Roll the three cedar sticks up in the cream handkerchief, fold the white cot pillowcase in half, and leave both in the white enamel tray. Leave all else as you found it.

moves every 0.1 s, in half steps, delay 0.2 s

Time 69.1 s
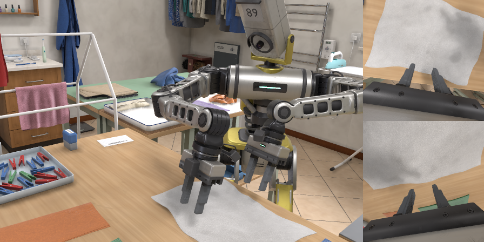C519 R510618432480597484562500421045e490572506 L554618462473594479438500578043e639556485

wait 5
R500522500 L498522501
R500544500 L498542504
R497552500 L498550504
R497548500 L498546504
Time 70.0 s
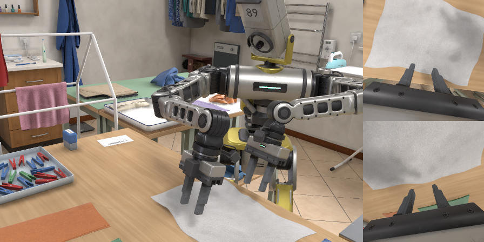C519 R510621432480597484562500422045e490574506 L554621463473594479438500578043e639558485

R500542500 L500540500
R501534502 L500534500
R498518504 L498520504
R496506505500500500493 L497508507500500500491
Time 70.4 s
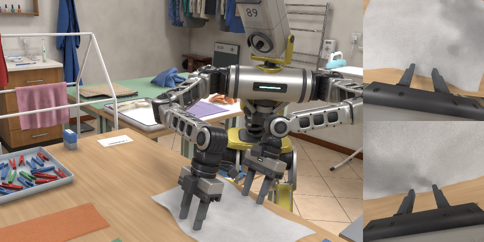C519 R510631432480597484562500421045e490578506 L554631463473594479438500578043e638563485

hold
R500508500500500500490 L500508503502502499490
R499508498500500500490 L502508499502502499494
R500508497502500499492 L503508498502500499490
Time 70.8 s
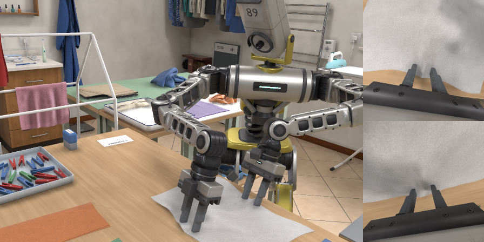C519 R510631433480597484562500421028e490579507 L553631464473594478438500578031e638563485

hold
R500506497500500500493 L503508498502500499490
R502506496 L502508496500500500490
R502506496501500502494 L502508496500500500496
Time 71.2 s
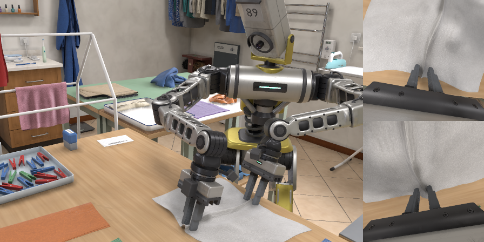C519 R510631432480597484562499421014e490578506 L553631463473594479438500579012e638563485

L505508497
R502506499 L505508497500500497495
R502506499
R502506496 L505508497
